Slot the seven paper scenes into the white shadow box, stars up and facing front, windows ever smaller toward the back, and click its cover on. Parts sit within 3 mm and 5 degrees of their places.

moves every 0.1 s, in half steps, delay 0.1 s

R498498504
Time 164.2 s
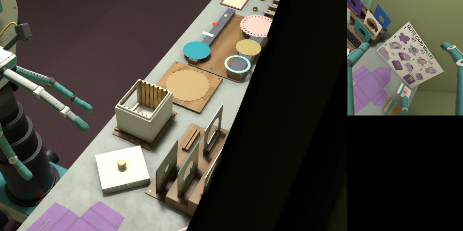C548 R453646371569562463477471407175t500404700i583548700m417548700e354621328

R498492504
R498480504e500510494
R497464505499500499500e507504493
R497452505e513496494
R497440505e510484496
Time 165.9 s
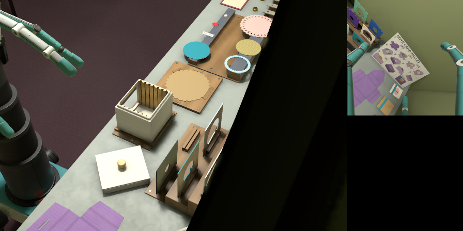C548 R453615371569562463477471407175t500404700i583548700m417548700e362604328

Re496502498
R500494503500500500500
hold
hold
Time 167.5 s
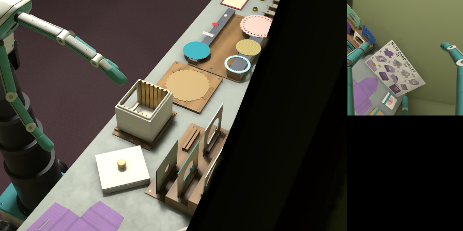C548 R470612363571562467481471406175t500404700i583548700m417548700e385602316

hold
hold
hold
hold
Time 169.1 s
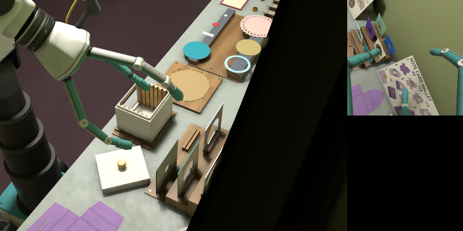C548 R491633376573569496516477404123t500432700i559534700m441534700e387616315

R565562535508462507500t500511500i490494500m510494500
R565562535508462507500t500511500i490494500m510494500
R562562532508462507500t500511500i490494500m510494500
R559562532508462507500t500512500i490494500m510494500
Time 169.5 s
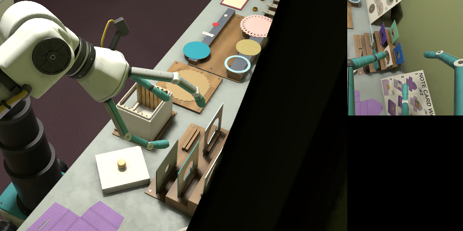C548 R502645383568572515539483409094t500447700i547527700m454527700e391623317

R555564530506460508500t500512500i490494500m510494500
R555564530507460505500t500512500i490494500m510494500
R551566528507460505500t500512500i489494500m511494500
R550568526508462507500t500512500i489494500m511494500
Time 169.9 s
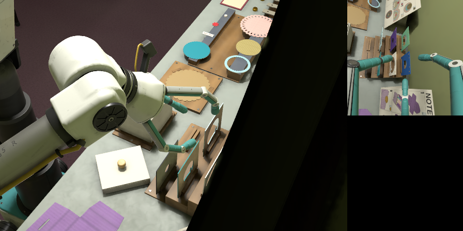C548 R512657389558574534560489421065t500462700i534519700m466520700e398632320

R547570523506462508500t500513500i489494500m511494500
R546572525505464506500t500506500i489494500m510494500
R539570523505466506500t500506500i495497500m505497500
R532562518507468505500t500502499
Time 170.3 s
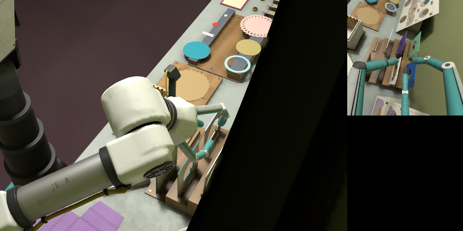C548 R520670394545574549578495437036t500475700i521512700m479512700e407640325

R527554514504472505500t500508498i494497498m506497498
R522546511503476503500t500501500i498499500m502499500
R513530510501484502500
Rm498501501
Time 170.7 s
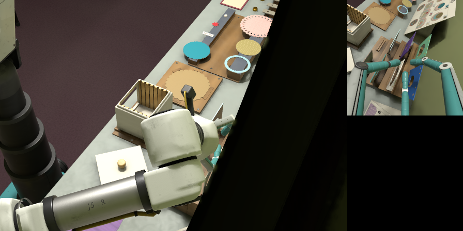C548 R524680397533574558587499451027t500480699i517510699m483510699e415646331

hold
hold
hold
hold
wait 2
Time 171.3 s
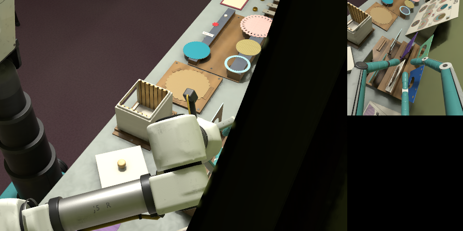C548 R524681397532574559588499453030t500479700i518511700m482511700e417647332

R498496504
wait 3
R499518498t500505500i496497500m505497500
R499538493
R501556489t500502499i497498499m503498499
R501558489501500502500t500506498i491495497m508495497
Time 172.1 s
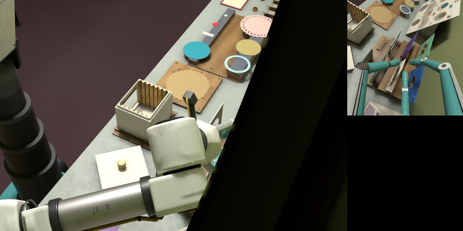C548 R524684397532574559588500453022t500483700i515508700m485509700e416648332

R499554493t500501500i499500500m500499500
R500546497i499500501m501500501
R498540501t500502501i499499501m501500501
R498532501m504498500
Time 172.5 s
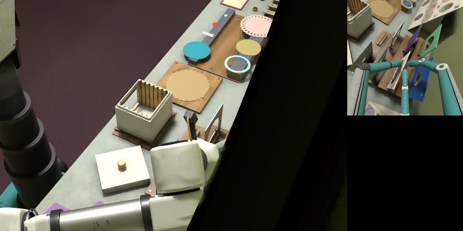C548 R524694395531574560588501453016t500485699i512507699m488507699e415652333

R498522501t500504500i496498500
Rt500504500i496498500m503498500
Rt500504500m503498500
Rt500504500i496498500m503498500
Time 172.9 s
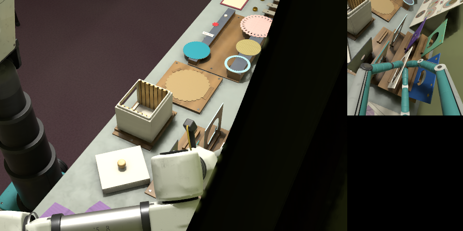C548 R524698394531574560588501453007t500489699i508505699m492505699e414654334

Rt500499500i496498500m503498500
Rt500499500i496497500m499500500
Rt500504498i497498498m504498498
Rt500509497i492495496m509495496
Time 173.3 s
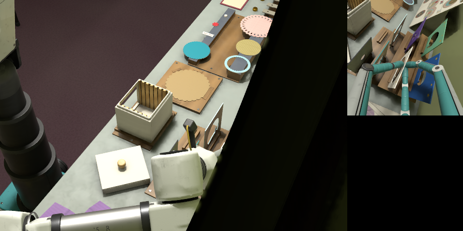C548 R524698394532574560588500453003t500489700i505503700m494503700e414654334

Rt500513496i488492493m514492494
R498494504t500511497i487492494
R498480504t500510497
R497458505
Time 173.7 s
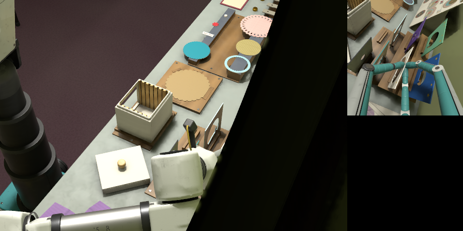C548 R524698395532574560588500453000t500493699i504503699m495503699e414654334

R488430517497500500500t500510496i488492494e500466484
R478408533
R464396555496500501500
R453400569497500503500
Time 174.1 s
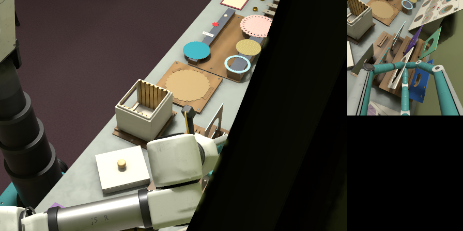C548 R523688397532574559588500453000t500493699i504503699m495503699e415649332

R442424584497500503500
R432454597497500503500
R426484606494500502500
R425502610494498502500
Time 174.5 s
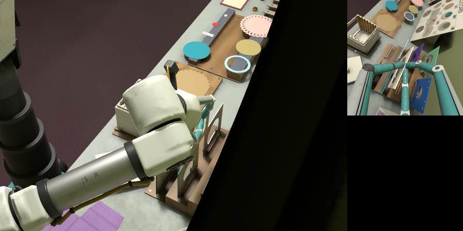C548 R513674410531576557588500452000t500493699i504503699m495503699e415643329

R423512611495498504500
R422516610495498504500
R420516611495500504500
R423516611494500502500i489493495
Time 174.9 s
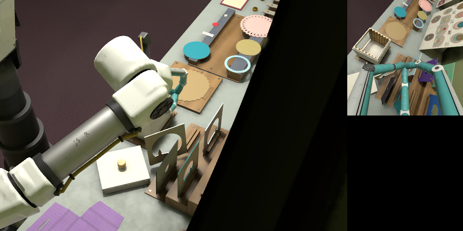C548 R500676429530578554588499452000t500494698i503502698m496502698e417643331

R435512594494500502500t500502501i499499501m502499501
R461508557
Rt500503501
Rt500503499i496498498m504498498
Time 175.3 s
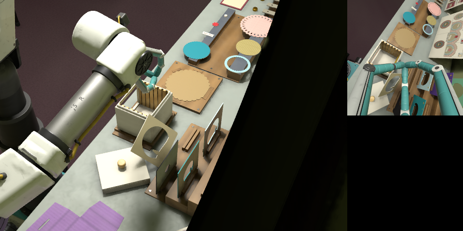C548 R488679445530581551588498452000t500493700i505503700m494503700e423644335

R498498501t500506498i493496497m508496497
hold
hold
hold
